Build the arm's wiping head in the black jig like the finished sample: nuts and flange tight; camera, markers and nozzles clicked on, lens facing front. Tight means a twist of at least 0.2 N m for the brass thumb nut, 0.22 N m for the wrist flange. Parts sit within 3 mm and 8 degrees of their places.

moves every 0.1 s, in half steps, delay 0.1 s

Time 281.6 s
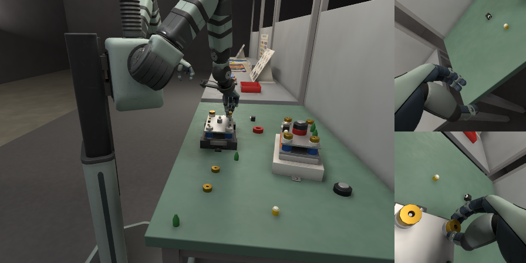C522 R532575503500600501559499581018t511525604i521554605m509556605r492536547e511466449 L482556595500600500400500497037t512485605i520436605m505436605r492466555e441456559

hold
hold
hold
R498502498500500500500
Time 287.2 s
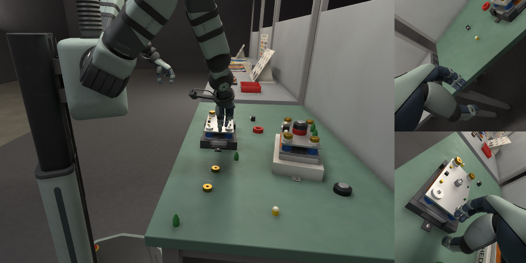C522 R520572447500600500533500595038t512514605i520564605m505565605r492534555e491469386 L457556572500600500400500498037t512485605i520436605m505436605r492466555e416456536

R477524405500482498500
R470530410498482498500
R468542422498480500500
R476552438498480500500
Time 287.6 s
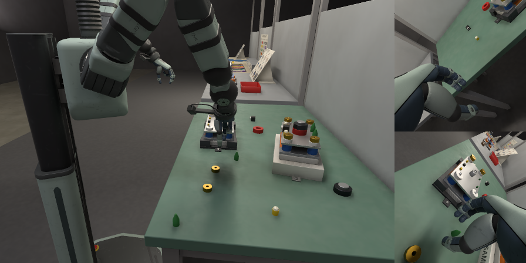C522 R516577427500600501520499598038t512514605i520564605m505565605r492534555e486472372 L457556572500600500400500498037t512485605i520436605m505436605r492466555e416456536

R487552463500482500500
R495542484500484500500
R496524494500490500500
R496510498
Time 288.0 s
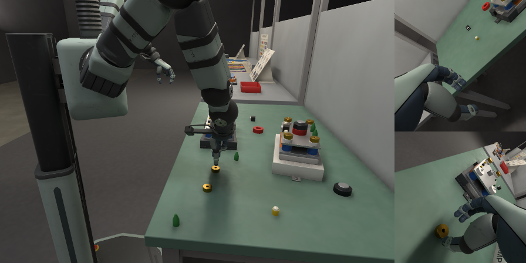C522 R513586418500600501507499600038t512514605i520564605m505565605r492534555e490479367 L457556572500600500400500498037t512485605i520436605m505436605r492466555e416456536

hold
hold
hold
hold
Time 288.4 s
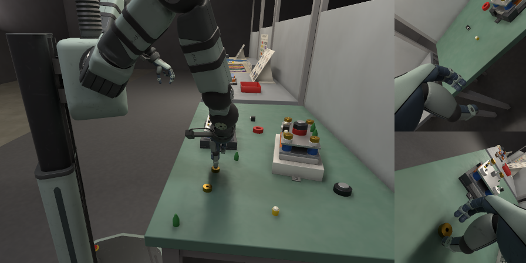C522 R512587418500600501505499600038t512514605i520564605m505565605r492534555e490479367 L457556572500600500400500498037t512485605i520436605m505436605r492466555e416456536

R500500500
R500500502
hold
hold
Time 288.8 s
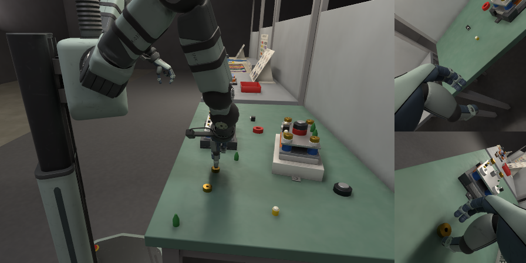C522 R513587418500600500505500600038t512514605i520564605m505565605r492534555e490479367 L457556572500600500400500498037t512485605i520436605m505436605r492466555e416456536

hold
R498510498
R498518496
R498524496
R498526498t500502500i500499500m500498500
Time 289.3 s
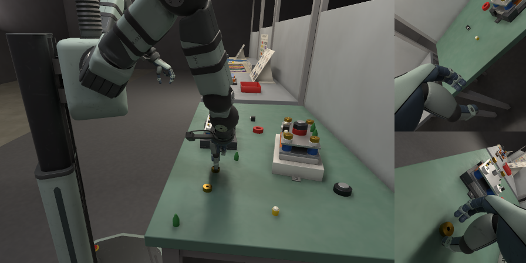C522 R513589418500600500505500600038t512514605i520564605m505565605r492534555e491481367 L457556572500600500400500498037t512485605i520436605m505436605r492466555e416456536

R496522500t500506500i500495500m500495500
R498516500t500509500i500492500m500492500
Rt500505500i500492500m500493500
Rt500504499i500498499m500498499
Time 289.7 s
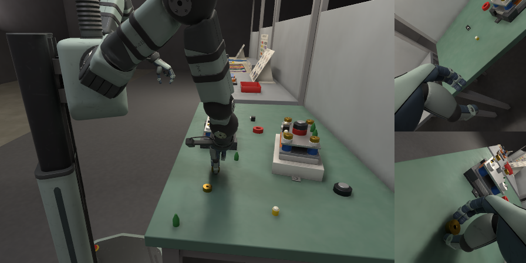C522 R513593418500600500505500600026t513520605i520559605m505559605r492534555e494484367 L457556572500600500400500498037t512485605i520436605m505436605r492466555e416456536

Rt500500499i500499500m500499500
Rt500503500i500497500m500497500
hold
Ri500496500m500496500
Rt500503499i500499499m500499499
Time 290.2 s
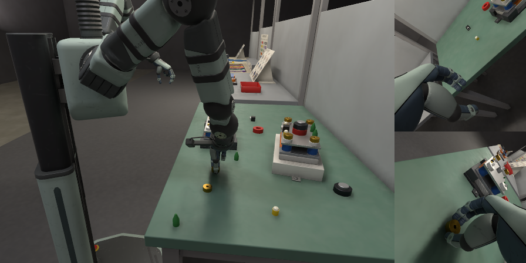C522 R513593418500600501505499600022t513521605i520556605m505556605r492534555e494484367 L457556572500600500400500498037t512485605i520436605m505436605r492466555e416456536

Rt501508498i500497499m500497499r500500498
R498502498t501513496i499495498m500496497
R496502498t501512497m500495498r500500497
Rt501512497i499493499m500494498
Rr500500498
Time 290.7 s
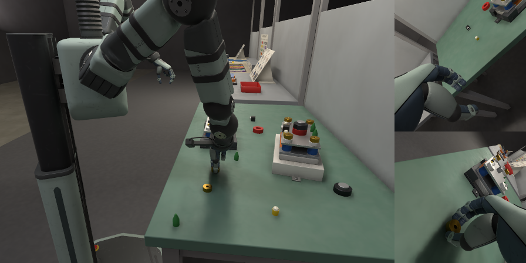C522 R512593418500600500505500600020t513523604i520556605m505556605r492534553e494484367 L457556572500600500400500498037t512485605i520436605m505436605r492466555e416456536

Rr500500498
Rr500500498
R500484502498498500500
R501452508498496500500i499494498r500500498
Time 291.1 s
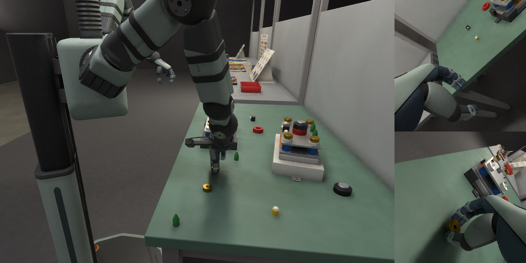C522 R512593418500600500505500600020t513523604i520555606m505555605r492534550e494484367 L457556572500600500400500498037t512485605i520436605m505436605r492466555e416456536

R508430530500496500500e467448514
R514426557500494500500
R524434581500492500500r500501499
R531448596500492500500
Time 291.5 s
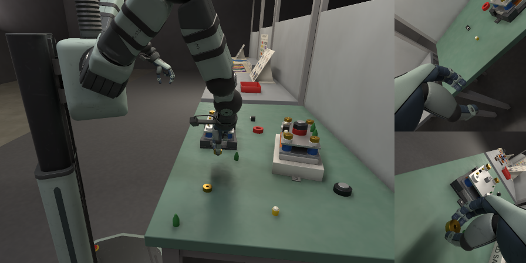C522 R515579426500600500501500600019t513523604i520555605m505555605r492534549e489475371 L457556572500600500400500498037t512485605i520436605m505436605r492466555e416456536

R531462602500492500500
R531468604500492500500
R529472602502492500500r500501499
R529476600502492500500
